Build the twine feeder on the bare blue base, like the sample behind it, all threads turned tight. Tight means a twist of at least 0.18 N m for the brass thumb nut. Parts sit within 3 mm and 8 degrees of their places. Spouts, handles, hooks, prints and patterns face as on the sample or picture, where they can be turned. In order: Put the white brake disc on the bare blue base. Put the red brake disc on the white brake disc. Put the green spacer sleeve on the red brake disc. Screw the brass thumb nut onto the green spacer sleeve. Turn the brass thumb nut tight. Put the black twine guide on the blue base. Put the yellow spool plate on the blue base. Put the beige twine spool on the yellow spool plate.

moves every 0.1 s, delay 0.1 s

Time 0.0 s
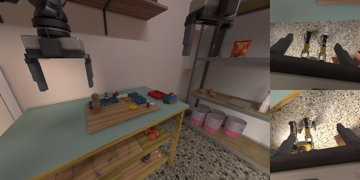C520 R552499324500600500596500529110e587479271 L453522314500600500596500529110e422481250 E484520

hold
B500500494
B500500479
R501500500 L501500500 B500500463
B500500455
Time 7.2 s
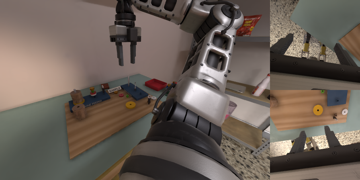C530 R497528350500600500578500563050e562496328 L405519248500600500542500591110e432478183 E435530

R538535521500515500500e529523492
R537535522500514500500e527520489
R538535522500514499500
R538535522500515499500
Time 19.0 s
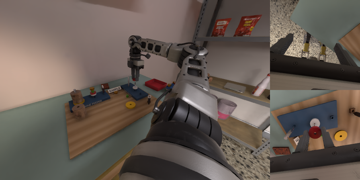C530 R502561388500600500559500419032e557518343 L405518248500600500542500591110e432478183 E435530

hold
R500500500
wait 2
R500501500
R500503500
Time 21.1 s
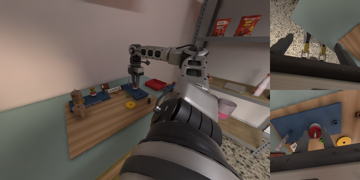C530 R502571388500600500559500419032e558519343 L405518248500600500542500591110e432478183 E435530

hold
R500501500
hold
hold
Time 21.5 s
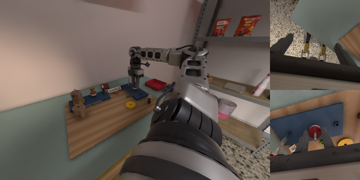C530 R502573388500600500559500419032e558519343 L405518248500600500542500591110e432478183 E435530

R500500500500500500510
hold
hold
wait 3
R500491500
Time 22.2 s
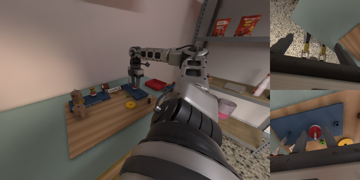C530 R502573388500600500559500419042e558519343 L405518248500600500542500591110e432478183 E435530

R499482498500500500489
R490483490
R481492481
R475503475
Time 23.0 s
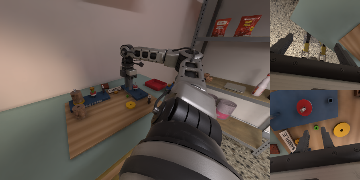C530 R490572376500600500559500419031e555523346 L405518248500600500542500591110e432478183 E435530

R499517499
R500510500
R500503500
hold
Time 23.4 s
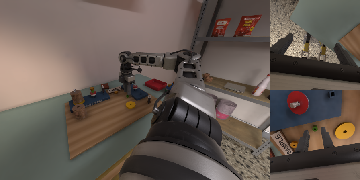C530 R489577375500600500559500419031e555523346 L405518248500600500542500591110e432478183 E435530

R500500500
R500501500
R500508500
R500515500
R500516500
R500513500
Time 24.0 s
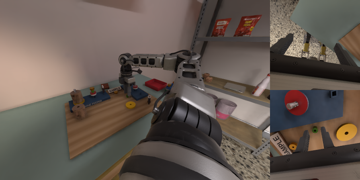C530 R489581375500600500559500419031e555523346 L405518248500600500542500591110e432478183 E435530

R500508500
hold
hold
R500500500500500500476
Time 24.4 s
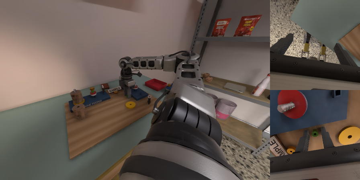C530 R489584375500600500559500419031e555524346 L405518248500600500542500591110e432478183 E435530

hold
hold
hold
hold
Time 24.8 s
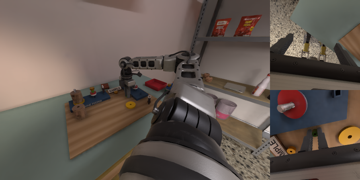C530 R489584375500600500559500419014e555524346 L405518248500600500542500591110e432478183 E435530

hold
R500489500
R501478501
R504466504
R509460509
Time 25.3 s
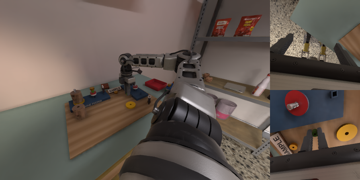C530 R489576376500600500559500419014e555523345 L405518248500600500542500591110e432478183 E435530

R517461517
R524466524
R525472525
R521479521
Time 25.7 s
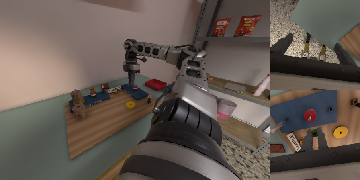C530 R497562383500600500559500419014e556519344 L405518248500600500542500591110e432478183 E435530

R513495513e501492497
R506509506e502493497
R502511502
hold
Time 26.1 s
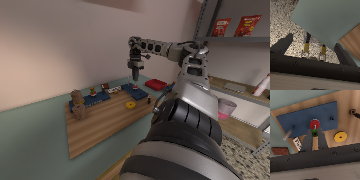C530 R502562388500600500559500419014e557516343 L405519248500600500542500591110e432478183 E435530

hold
hold
R499501499
R499503499
R499504499
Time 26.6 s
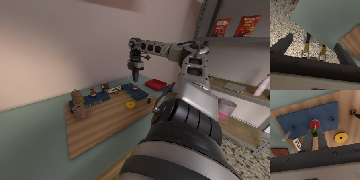C530 R502562388500600500559500419014e557516343 L405519248500600500542500591110e432478183 E435530

R500504500
R500504500
R500505500
hold
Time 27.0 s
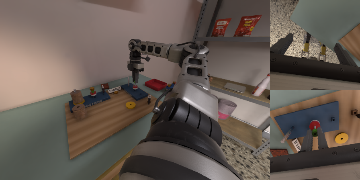C530 R501564388500600500559500419014e557517343 L405519248500600500542500591110e432478183 E435530

hold
R500500500
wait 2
R500508500
R500516500
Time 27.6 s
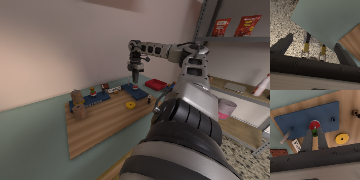C530 R502566388500600500559500419014e558517343 L405519248500600500542500591110e432478183 E435530

R500516500
R500511500
hold
hold
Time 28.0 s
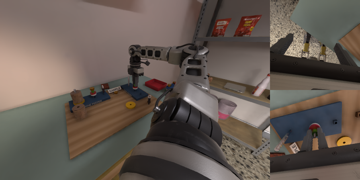C530 R502571388500600500559500419014e558518343 L405519248500600500542500591110e432478183 E435530

hold
R500501500500500500511
hold
hold
hold
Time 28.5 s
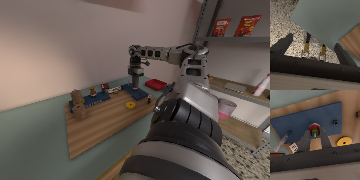C530 R502571388500600500559500419025e558518343 L405519248500600500542500591110e432478183 E435530

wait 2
R500494500500496500500
R500487500500491500500
R500481500500486500500
R499479500500483500517
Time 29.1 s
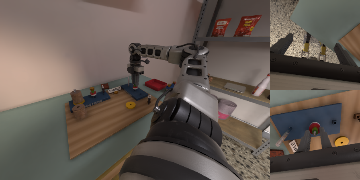C530 R502566388500600500568500427025e558518343 L405519248500600500542500591110e432478183 E435530

R495481499500481500500
R491486499500480500500
R486493499500480500500e489495504
R481499499500481500500e486489503
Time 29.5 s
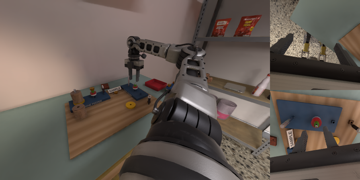C530 R498560387500600500586500450042e554517344 L405519248500600500542500591110e432478183 E435530

R477502499500481500500
R475505499500481500500
R475506498500481500500
R475506498500480500500
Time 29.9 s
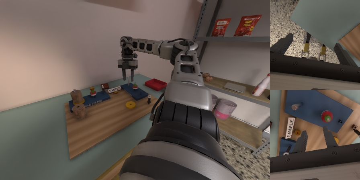C530 R488561387500600500597499476042e547513346 L405518248500600500542500591110e432478183 E435530

R475506499500480501500
R475506499500481501500
R475506498500481501500
R475506498501481500500
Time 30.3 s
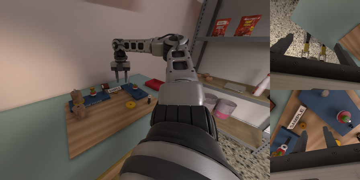C530 R477564386500600499600500505042e538509347 L405518248500600500542500591110e432478183 E435530

R477508499501481500500
R480511499500481500500
R487519499500481501500e490508505
R492525500500482501500e497512505
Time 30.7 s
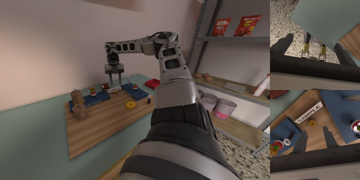C530 R469568385500600500595500530042e531507348 L405518248500600500542500591110e432478183 E435530

R497524500500486500500e498511505
R499518500500490500500e499507503
R500510500
R500503500500498500500
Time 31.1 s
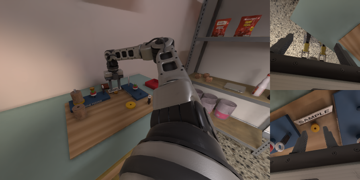C530 R468577385500600500588500548042e529512349 L405519248500600500542500591110e432478183 E435530

hold
hold
R500508500
R500515500
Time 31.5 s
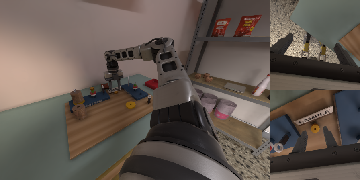C530 R467578385500600500588500548042e529512350 L405519248500600500542500591110e432478183 E435530

R500517500
R500514500
R500508500
hold
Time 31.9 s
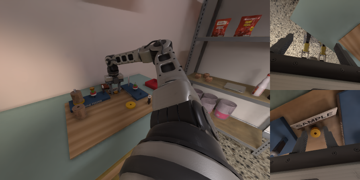C530 R467584385500600500588500548042e529514350 L405519248500600500542500591110e432478183 E435530

hold
R500500500500500500471
hold
hold
hold
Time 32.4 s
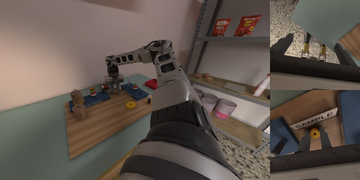C530 R467584385500600500588500548025e529514350 L405519248500600500542500591110e432478183 E435530

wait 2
R500493500500504500500
R501487500500509500500
R507483500500513500500
R514482501500515500500
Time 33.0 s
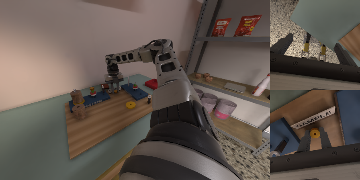C530 R468581385500600500591500541024e530512350 L405519248500600500542500591110e432478183 E435530

R519482501500517500500
R523483501500518500500
R525484502500518500500
R525484502500518500500
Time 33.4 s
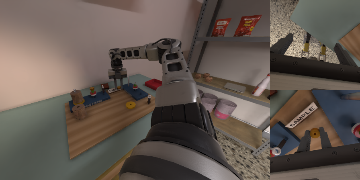C530 R476573386499600500599501516024e540514349 L405519248500600500542500591110e432478183 E435530

R524484502500518499500
R524484502500518499500
R525484501499518500500
R525484501499517500500
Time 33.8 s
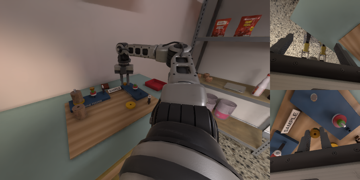C530 R486567387500600500600500493024e546517348 L405519248500600500542500591110e432478183 E435530

R525484502500517499500e515502494
R524484502500518499500e514487490
R523486501500518500500e514486490
R519493501500516500500
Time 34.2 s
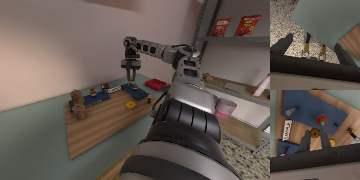C530 R496560388500600500594500467024e553518345 L405518248500600500542500591110e432478183 E435530

R511504501500512500500
R504511500500509499500
R501509500
R500503500500501500500
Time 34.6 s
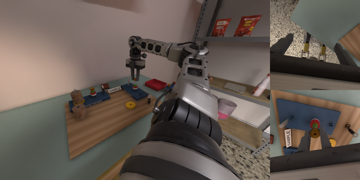C530 R502561388500600500586500448024e557517343 L405519248500600500542500591110e432478183 E435530

hold
hold
R500501500
R499503500
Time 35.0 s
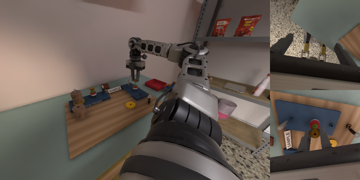C530 R502562388500600500586500448024e557517343 L405519248500600500542500591110e432478183 E435530

R499504500
R500505500
R500505500
R500505500
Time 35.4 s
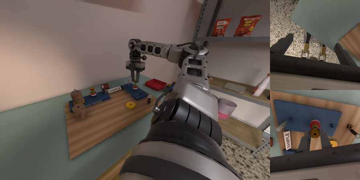C530 R502564388500600500586500448024e557518343 L405519248500600500542500591110e432478183 E435530

R500505500
R500505500
R500505500
R500505500
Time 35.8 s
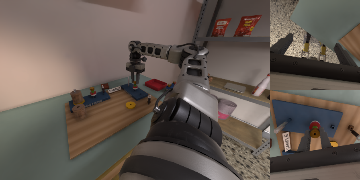C530 R502566388500600500586500448024e557518343 L405519248500600500542500591110e432478183 E435530

R500505500
R500500500
hold
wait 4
R500501500500514500500
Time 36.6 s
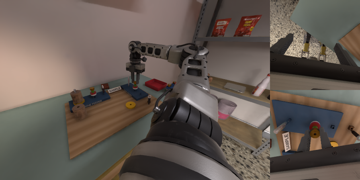C530 R502566388500600500586500448024e557518343 L405519248500600500542500591110e432478183 E435530

R500501500500529500500
R500501500500541500500
R500501500500548500500
R500501500500552500500
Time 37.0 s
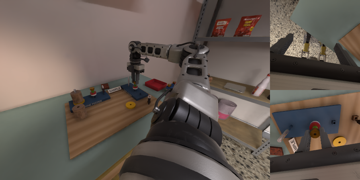C530 R502566388500600500554500416024e557516342 L405519248500600500542500591110e432478183 E435530

R500501500500553500500
R500501500500553500500
R500501500500553500500
R500501500500553500500
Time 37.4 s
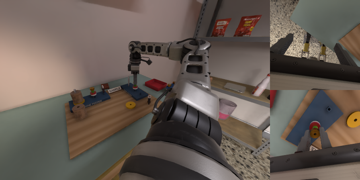C530 R502566388500600500489500401024e557513342 L405519248500600500542500591110e432478183 E435530

R500501500500553500500
R500501500500553500500
R500501500500551500500
R500501500500539500500
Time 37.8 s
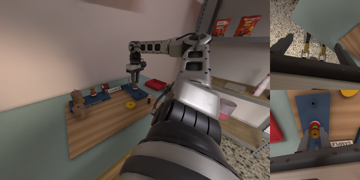C530 R502566388500600500417500445024e555507340 L405519248500600500542500591110e432478183 E435530

R500501500500525500500
R500501500500519500500
R500501500500518500500
R500501500500517500500
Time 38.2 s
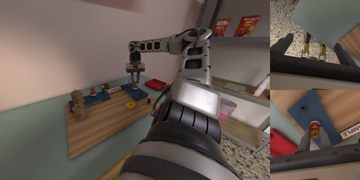C530 R501566388500600500403500478024e555505339 L405519248500600500542500591110e432478183 E435530

R500501500500519500500
R500501500500532500500
R500501500500545500500
R500501500500551500500
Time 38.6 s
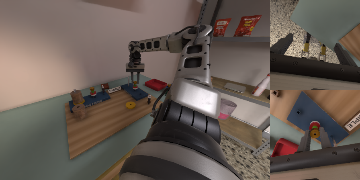C530 R501566388500600500402500521024e553501338 L405519248500600500542500591110e432478183 E435530

R500501500500553500500
R500501500500553500500
R500501500500553500500
R500501500500553500500
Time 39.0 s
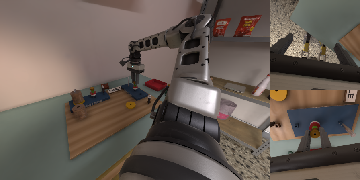C530 R501566388500600500445500583024e549495336 L405519248500600500542500591110e432478183 E435530

R500501500500552500500
R500501500500545500500
R500501500500533500510
R500501500500506500500
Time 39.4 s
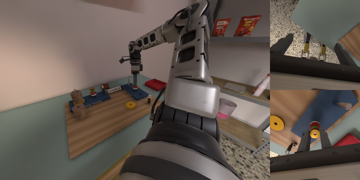C530 R501566388500600500511500599024e544490334 L405519248500600500542500591110e432478183 E435530

R501501500500479500500
R500500500500460501500e515514506
R500500500500451501500
R500500501500447500500
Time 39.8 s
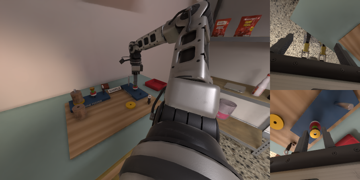C530 R501566388500600500477500597034e549495336 L405519248500600500542500591110e432478183 E435530

R500500500501446500500
R500500500501446500500
R500500500500447500500
R499500500500447500500
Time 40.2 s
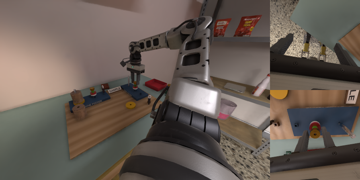C530 R502567388500600500415500552034e553501338 L405519248500600500542500591110e432478183 E435530

R500500500500446500500
R500500500500446500500
R500500500501447500500
R500500500501447500500
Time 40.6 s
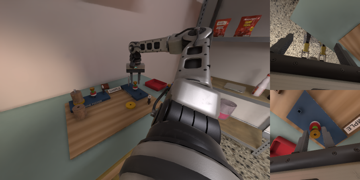C530 R501567388500600500403500476034e555507340 L405519248500600500542500591110e432478183 E435530

R500500500500446500500
R500500500500446500500
R500500500500446500500
R500500500500446500500
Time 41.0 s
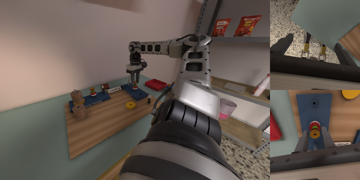C530 R502566388500600500441500420034e556510341 L405519248500600500542500591110e432478183 E435530

R500500500500446500500
R500500500500447500500
R500500500500447500500
R500500500500446500500
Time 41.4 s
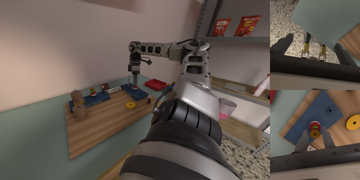C530 R501566388500600500525500403034e557515342 L405519248500600500542500591110e432478183 E435530

R500500500501446500500
R500501500500446500500
R500500500500448500500
R500500500500455500500
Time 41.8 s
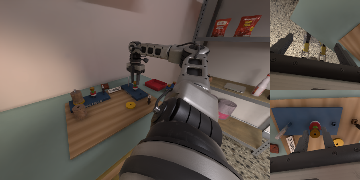C530 R502567388500600500586500450034e558518343 L405519248500600500542500591110e432478183 E435530

R500500500500466500479
R500500500500493500500
R500500500500520500500
R500500500500540500500
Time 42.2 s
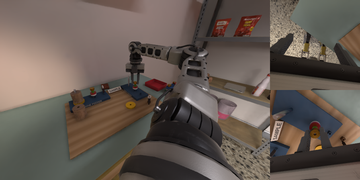C530 R501566388500600500597500477025e558519343 L405519248500600500542500591110e432478183 E435530

R500500500500549500500
R500500500500553500500
R500500500500554500500
R500500500500554500500
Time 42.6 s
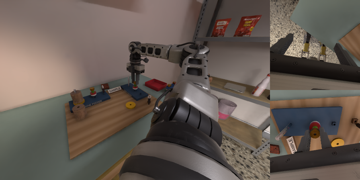C530 R501567388500600500559500419024e558516342 L405519248500600500542500591110e432478183 E435530

R500500500500554500500
R500500500500554500500e498495499
R500500500499554500500
R500500500499554500500
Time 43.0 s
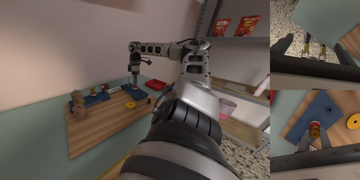C530 R501566388500600500483500401024e557513342 L405519248500600500542500591110e432478183 E435530

R500500500500554500500
R500500500500553500500
R500500500499553500500
R500500500499554500500
